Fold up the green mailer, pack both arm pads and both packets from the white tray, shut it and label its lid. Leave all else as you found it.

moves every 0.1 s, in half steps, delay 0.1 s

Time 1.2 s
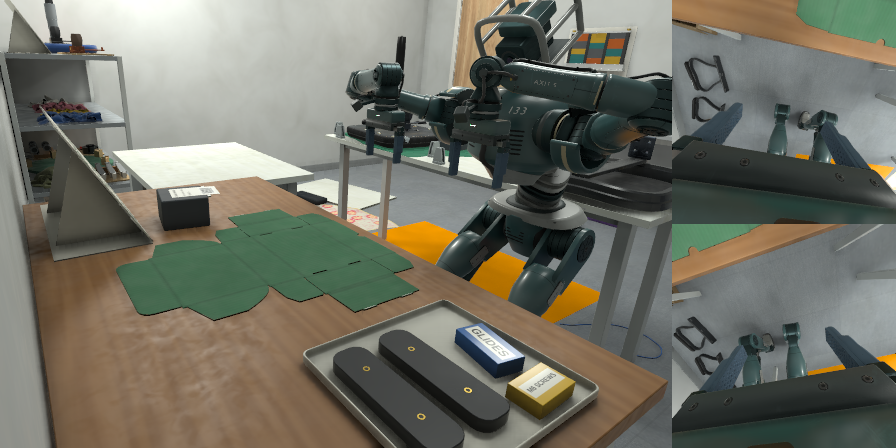C520 R536561560500600500448500585110e524518633 L579557485500600499447501585110e645513452

hold
B504500500
B514499501
B527497503
B540496505
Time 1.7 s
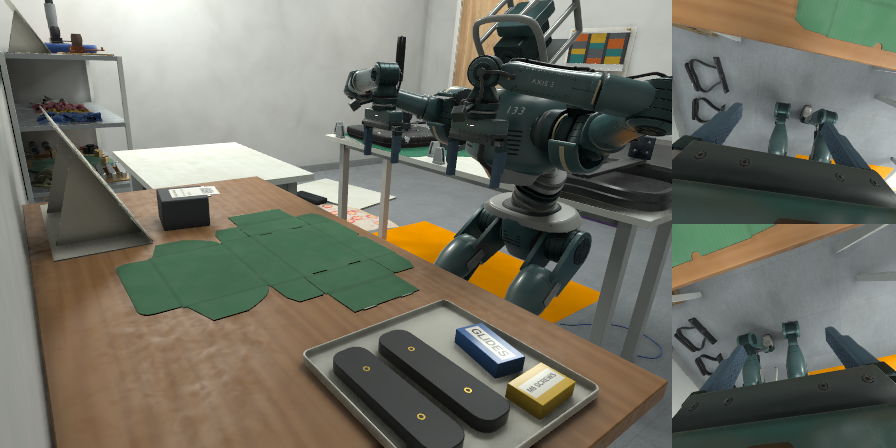C520 R533561558499600499448500585110e522518632 L576557483499600499447500585110e643513451

B550496506
B557496506
B560495506
B560495506
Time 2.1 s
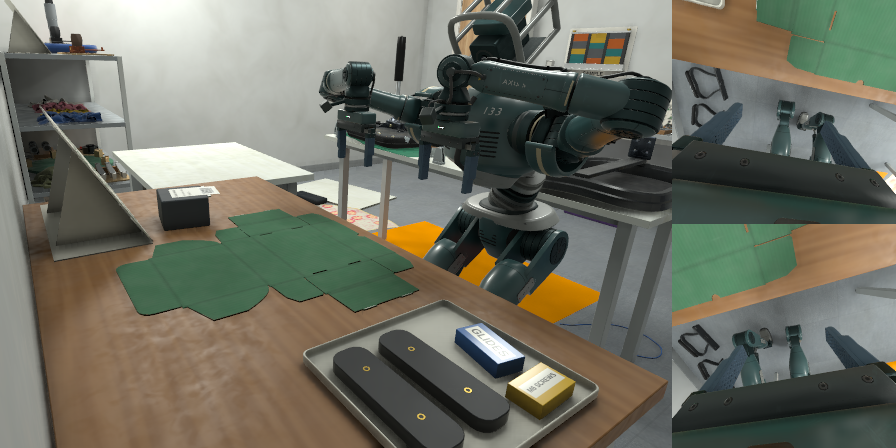C520 R513561546500600500446500584110e503518620 L557557471500600499445500584110e626513442

B558495506
B552495506
B543496505
B532497503
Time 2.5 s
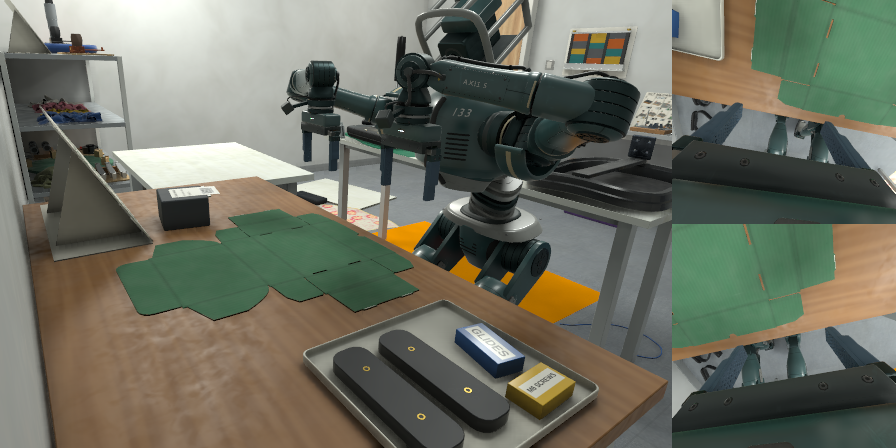C520 R492562532500600500445500583110e480518606 L537557459500600499444501583110e606513430

B519499502
hold
hold
hold
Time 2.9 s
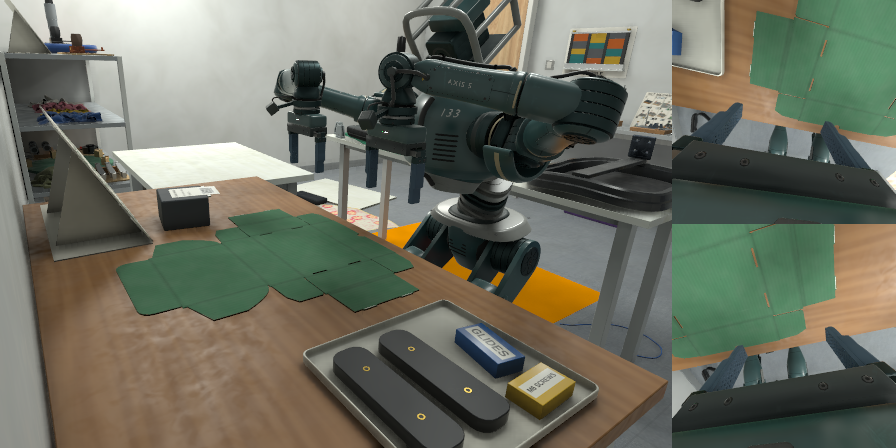C520 R486561528500600500444500583110e471518601 L531557455500600499443500582110e599513425

hold
hold
hold
R469514491500500500482 L478518480500500500482
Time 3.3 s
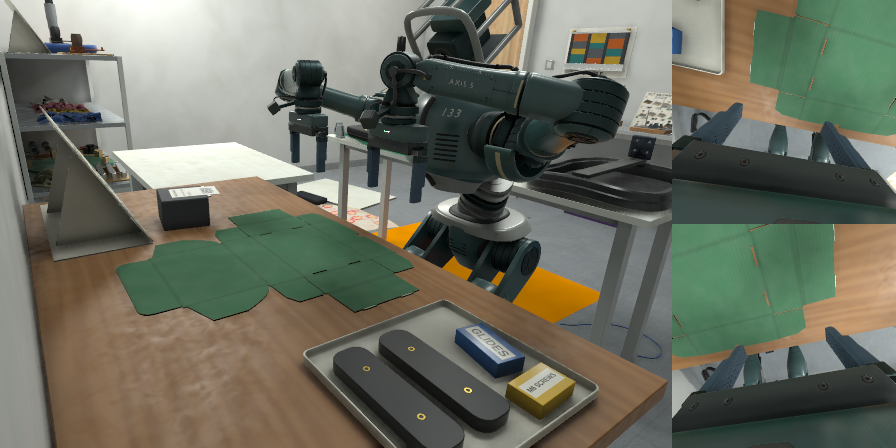C520 R486561529500600500444500583110e471518601 L532557455500600499443501582110e599513426

R436528480500500500463 L456536462500500500463
R423536475 L447544455
R425534477500498500460 L449540455500500500460
R427534477500498500465 L449540455500500502467
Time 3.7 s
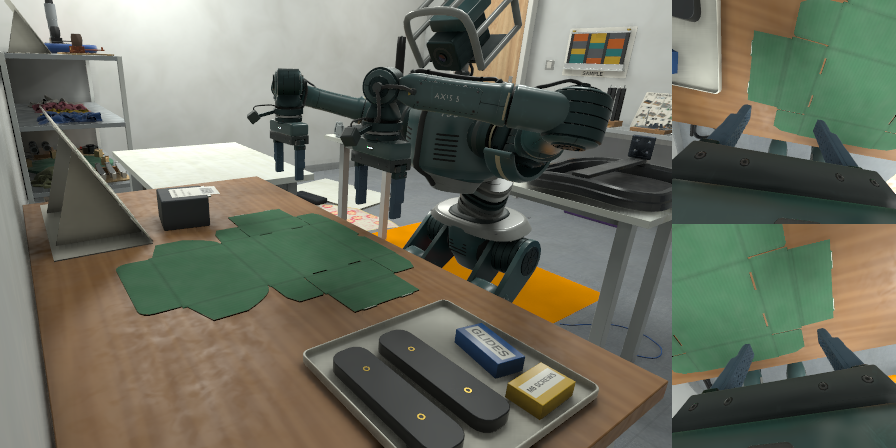C520 R473567525500600500444500583085e470522599 L523564447500600499443501582083e595517426

R425534477500500500460 L449542455500500502460
R423534475498500502465 L449542455500500500467e463514508
R425534475498500502460 L449540455500500500460e461514510
R425534477500500502465 L447540455500500502467e459516512
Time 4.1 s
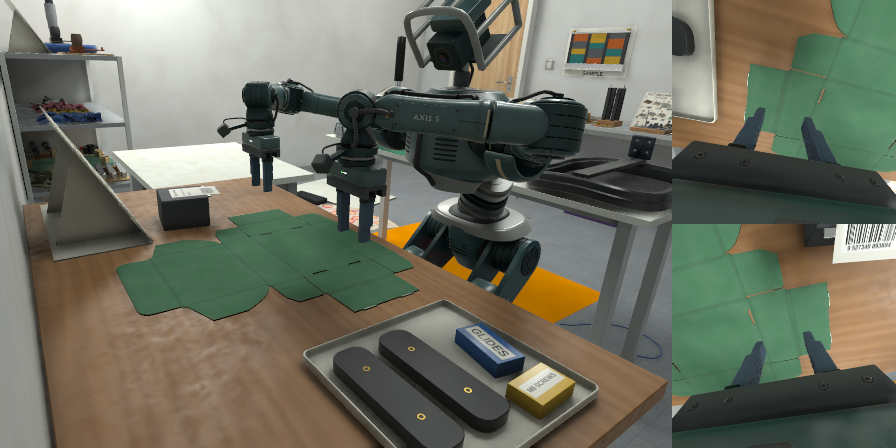C520 R457575520500600500444500583049e469526594 L512573437500600500443500582047e587521427

R425532477500500502460 L449542455500500502460
R429532477500500500464 L452540456500500500466
R434528478 L456536462
R456520486498498502500 L469522475
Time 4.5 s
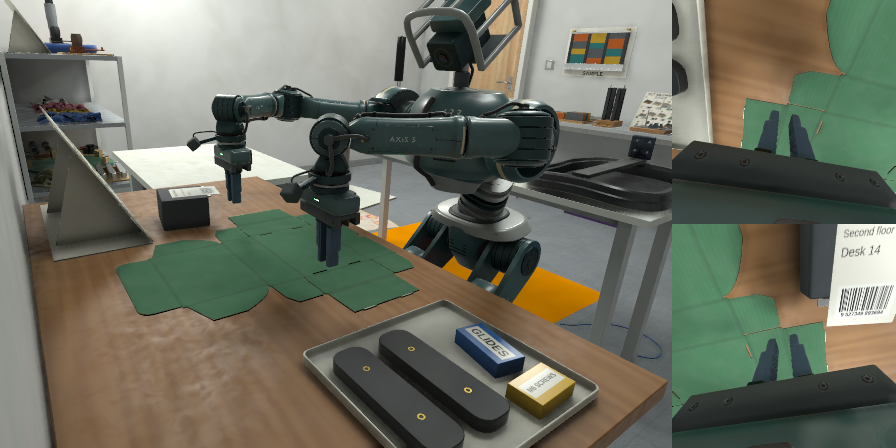C520 R441582516501600501444500583013e469530585 L501582427501600501443500582011e577525430

R483508494 L487508489
R498500498
L500500500
hold
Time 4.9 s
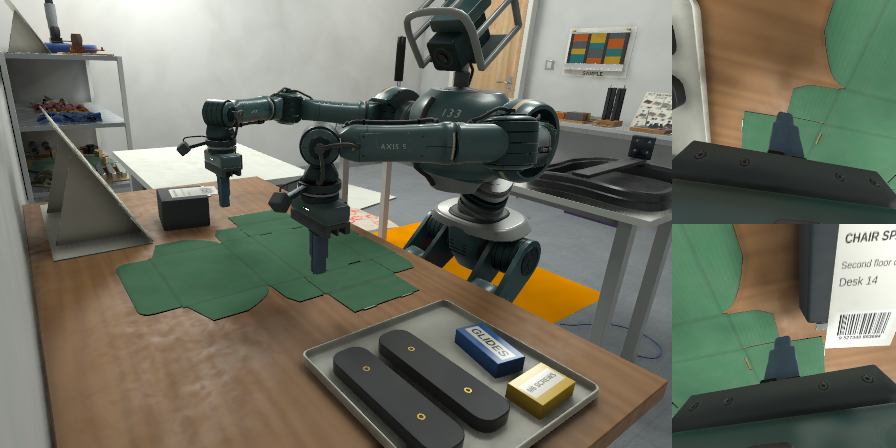C520 R437584514500600500443500582000e470531582 L499584425501600500444500583000e573527431

hold
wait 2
R496540502e498510498 L501538494
R492574505 L501574488
R492574505 L501574490
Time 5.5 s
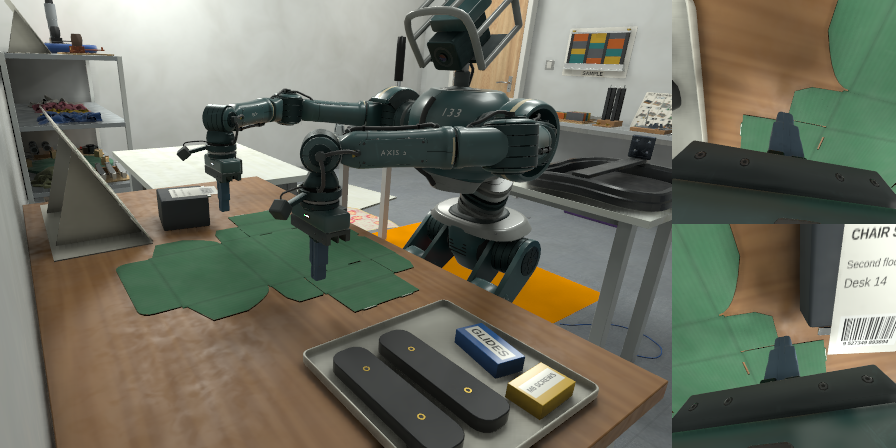C520 R437589515500600500443500582000e469532582 L499589424500600500444500583000e573529431

R498548500500502500500 L500546498
R507522491 L493520511
R514504483 L488506517
R512490483 L490492517
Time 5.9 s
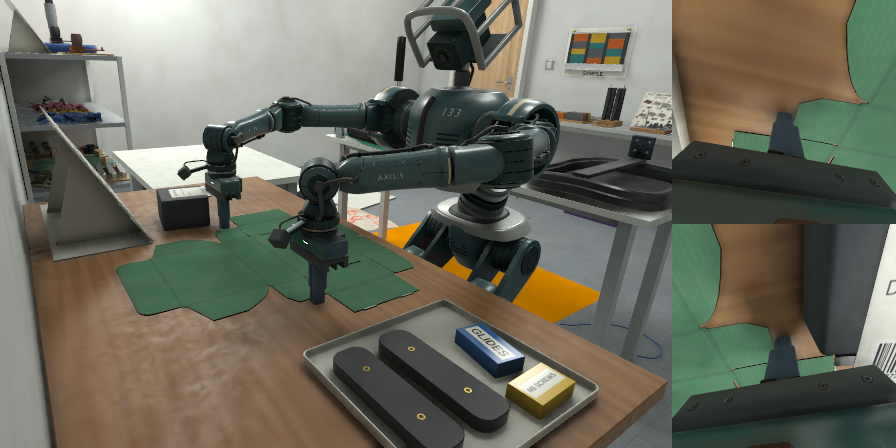C520 R437598514500600500444500583000e469537581 L498597424500600500443500582000e572534431

R505476491 L493478511
R509464487 L491464513
R513458485 L490458517e495474507
R516458478 L486456523
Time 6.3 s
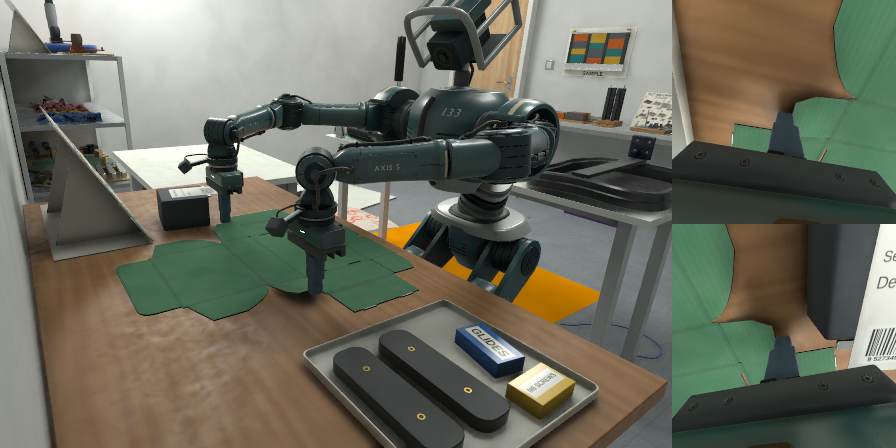C520 R438593513499600501444499583000e470535580 L497592425501600499443501582000e571532432

R519458472 L481456528
R525462466 L477462536
R528466459 L472468541
R532476453 L468478547
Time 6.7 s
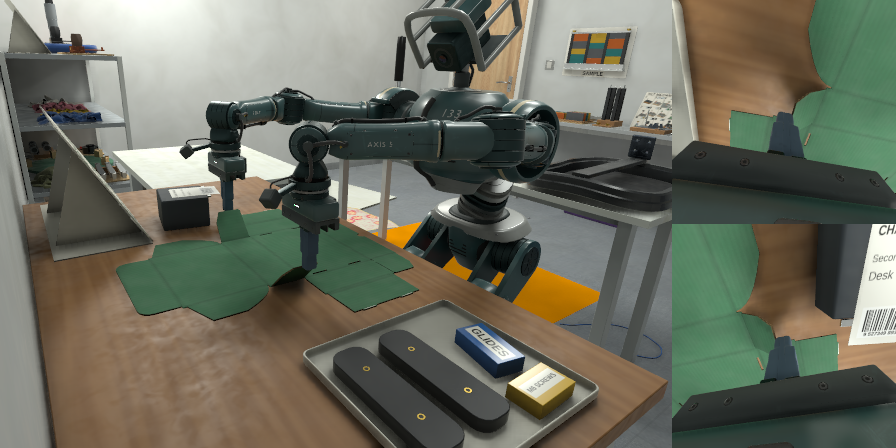C520 R441583508499600501444499583000e471531577 L494583430501600499443501582000e568527434

R535486450 L465488554
R535496448 L463502558
R535508446 L463518560
R537530444 L465542558
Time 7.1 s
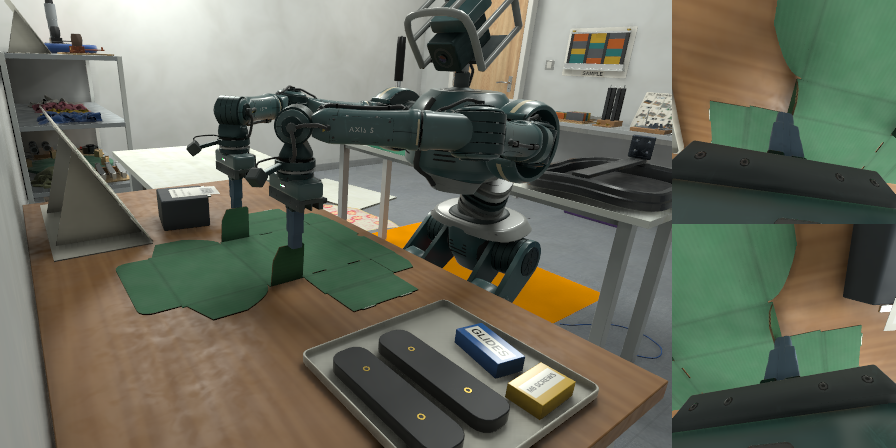C520 R449581497500600500444500583000e473529568 L486578441499600500443500582000e562525439

R533546449 L469564549e465522529
R527560463 L476562538
R516562478 L484562526
R507548489 L493548511
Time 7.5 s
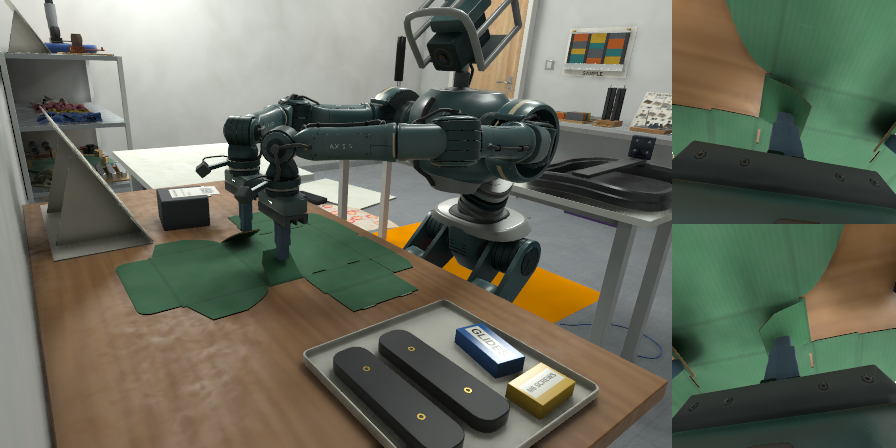C520 R455591487500600500444500583000e476534559 L480591451500600500444500583000e555530445

R502516500 L498516502
R501466510 L510466499
R506430522 L522430498
R526426540 L547424508
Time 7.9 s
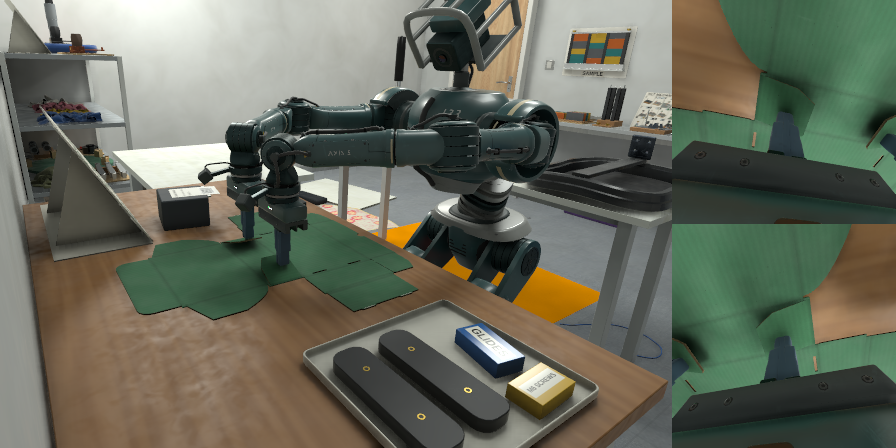C520 R456593487500600500444500583000e476535559 L480592452500600500444500583000e554532445

R544448558 L570446519e562462454
R549474574 L586474520e570470451
R548490582e480482584 L594490515
R543502588502500498500e484492588 L597502507
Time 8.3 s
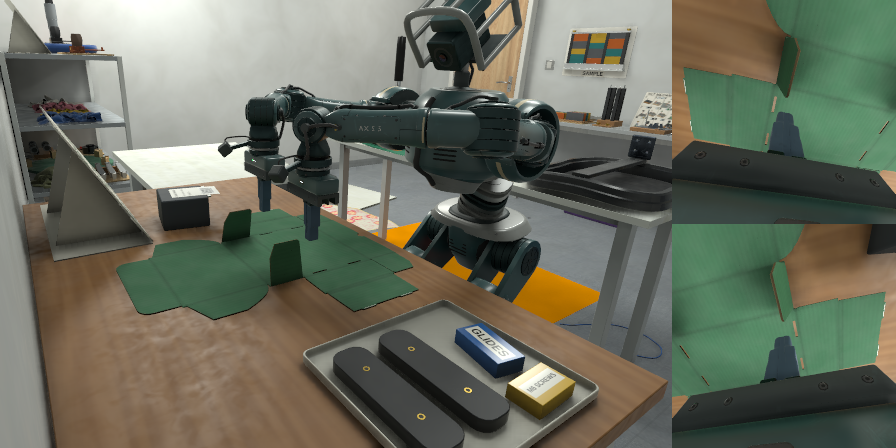C520 R465581501499600499444500583000e472529573 L497580455500600500444500583000e566524436

R535508593 L598508497
R529512596 L598510493
R529512596 L598510493
R529512596 L598510493500500498500
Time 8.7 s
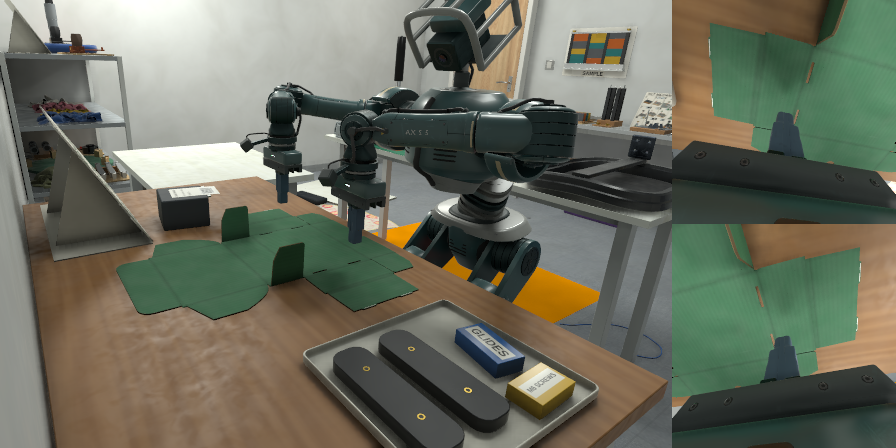C520 R472582521499600500444500583000e469528593 L518582455499600500444500583000e584523427

R529512596 L600510491e592504479
R529510592 L596510491
R526510584 L588510494
R515508555 L556508495
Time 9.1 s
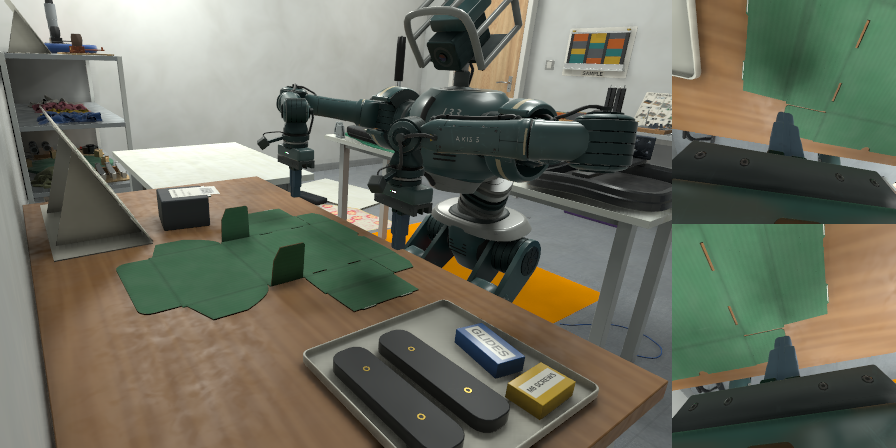C520 R479584541499600500444500583000e471530613 L539584453499600500444500583000e604525422

R506504524 L522504498
L506502497
hold
L500500500
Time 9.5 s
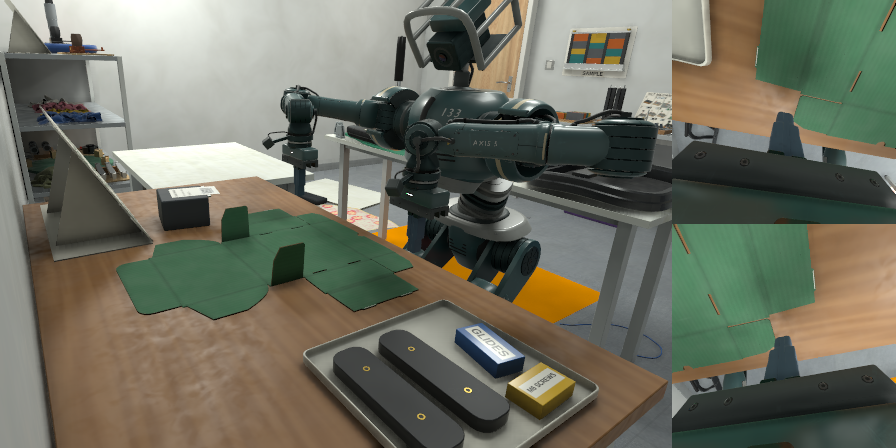C520 R480585546500600500444500583000e473531620 L544585453500600500444500583000e612526422

hold
R500506500 L498506502
R502536498 L498536504
R502564498 L497564508
R502564498 L497564506
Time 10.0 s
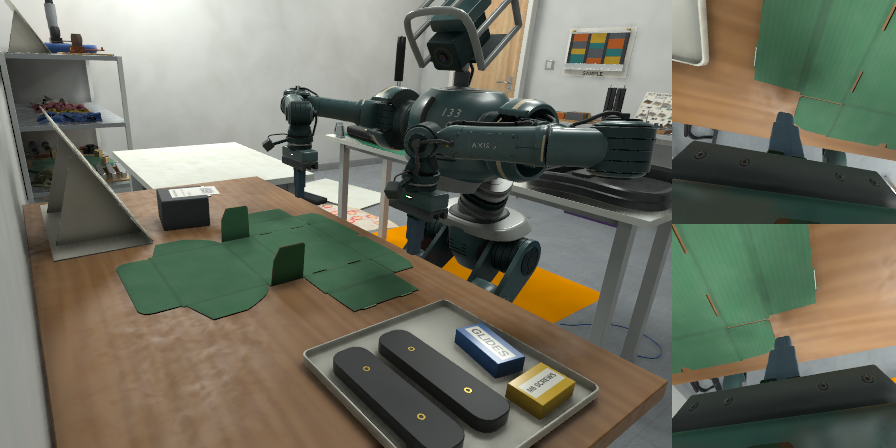C520 R481588546500600500444500583000e473532620 L544588453500600500444500583000e611528422

R502544498e498512498 L496544504
R507520489e495500490 L493522511
R512504483 L488504517
R509490487 L491488515
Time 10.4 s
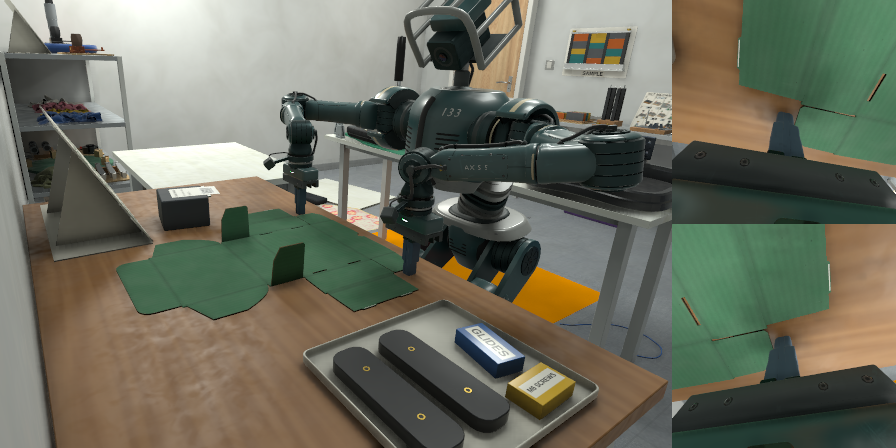C520 R481598545500600500444500583000e473535618 L543598455500600500444500583000e608531421

R505476491 L497474508
R507464489 L493464511
R511460485 L491460513
R514458481 L488458519
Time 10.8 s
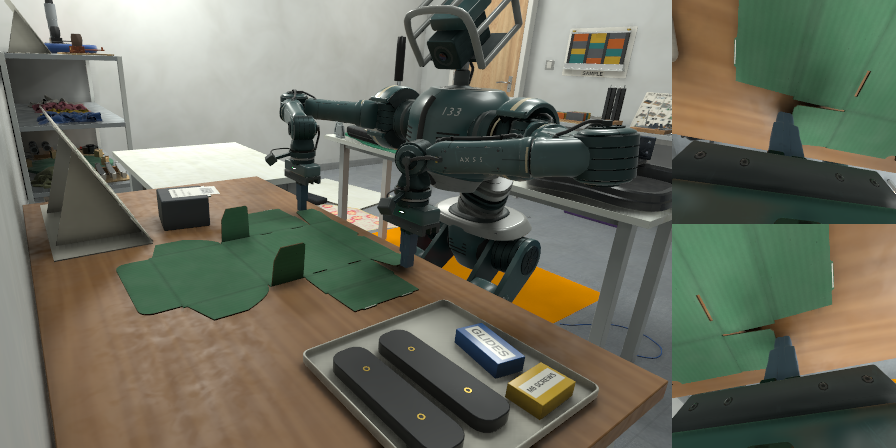C520 R482594543499600501444498583000e472534616 L542593457501600499443501582000e606529421

R518458476 L484458526e480474506
R523462468 L479462532
R527466463e494478458 L474466539
R532476455e493476452 L470476545
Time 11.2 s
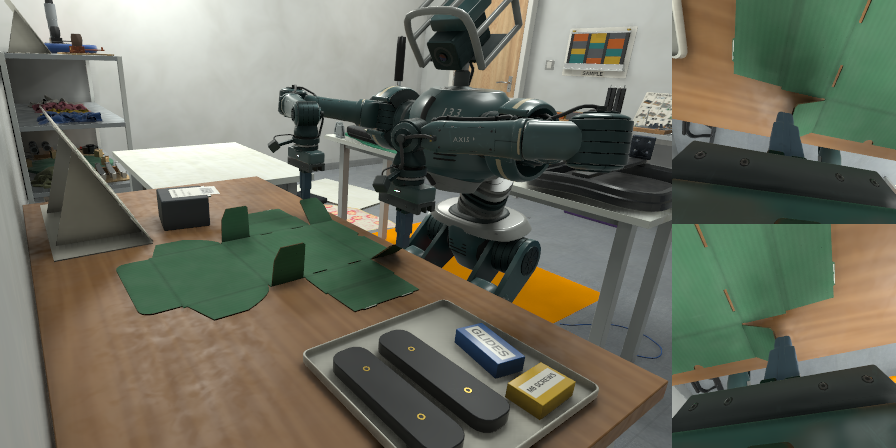C520 R485584539499600501444499583000e471530611 L539584461501600499443501582000e602524423

R535486450 L467486549
R535498448 L465500554
R537508446 L463516558
R537528446 L463540556
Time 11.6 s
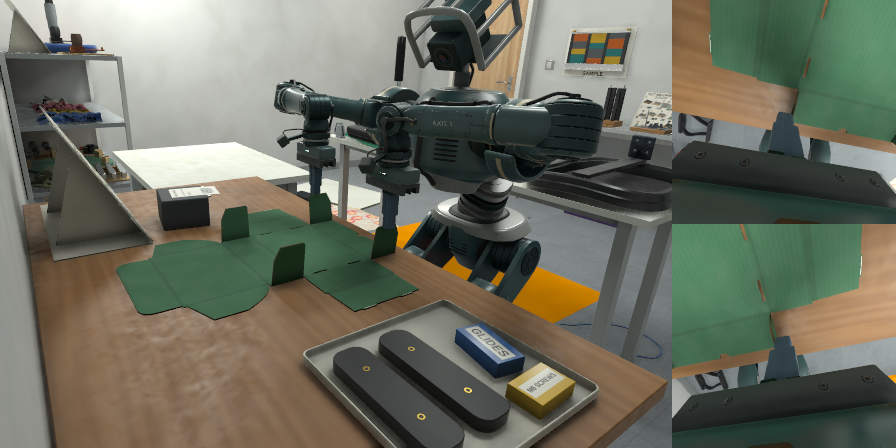C520 R492581529500600500444500583000e469526599 L532579471500600499443500582000e591520425

R533546451 L469560549
R525558464 L476560538e451518517
R516562478 L484562524
R507546489 L493546511
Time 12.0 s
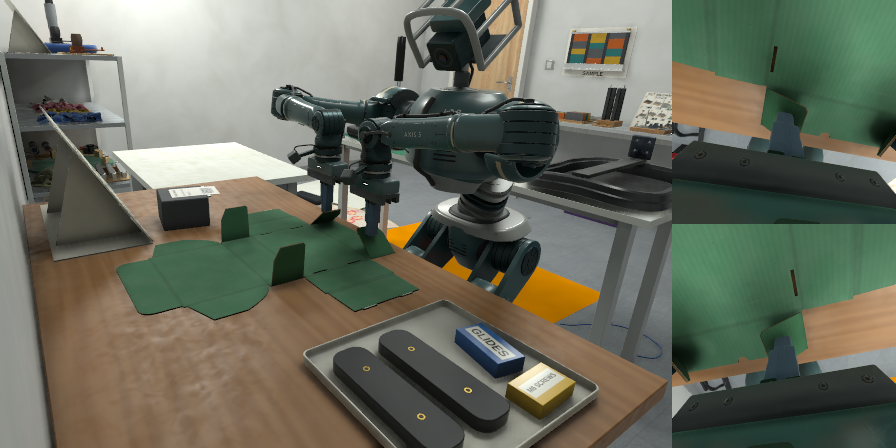C520 R499589518500600500444500583000e469530586 L525589482500600500444500583000e577524430

R500516498500500500524
R490462501 L502474500
R480422496498500502540 L502442498
R469428475491500511540 L506428499
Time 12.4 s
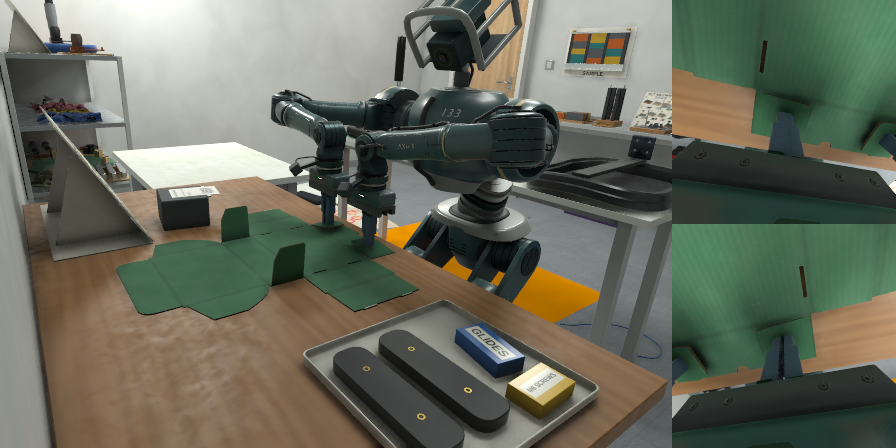C520 R499592517500600501444499583008e469531585 L524593483500600500444500583000e575525430

R465458451486500519540e506468481 L512434503
R464484439484500524540 L531460509
R468498437484500524540 L552486517
R474514442488500519540 L562500522e524490494
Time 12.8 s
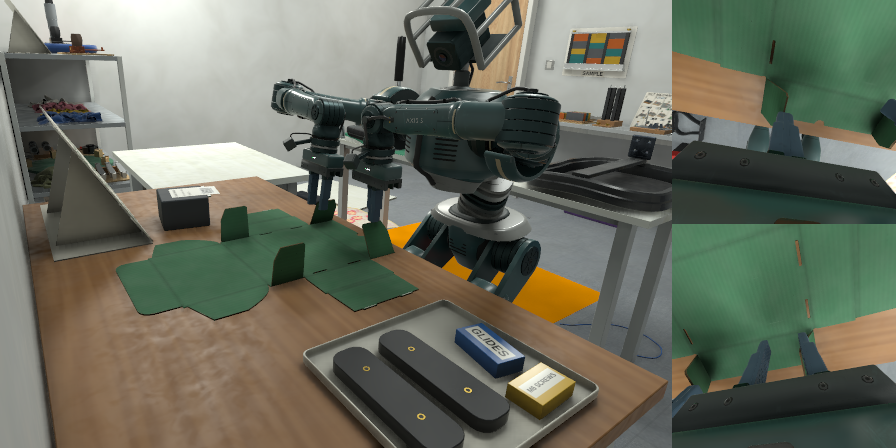C520 R492581508488599492444500583045e470525582 L527580484499600500444500583000e579519430

R479524450489500513540 L560508518500500498500
R482532456491500511537 L551520503498500496500
R486534459493500509539 L539530486496500496500
R488534463495498507500 L530536475496500496500
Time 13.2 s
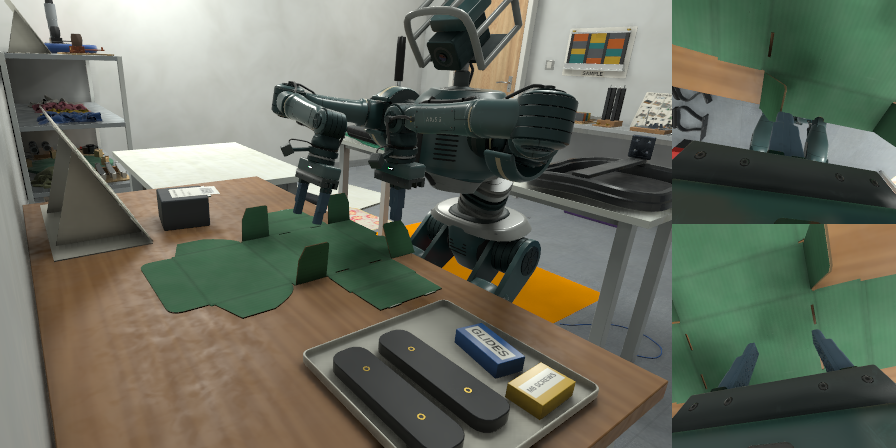C520 R487586497476596484444500583081e471527574 L540581487500600499444501583000e584518428

R489532467495498507500 L519534472496500496500
R494522478 L508524481
R497510490 L503512490498500498500
L502504496
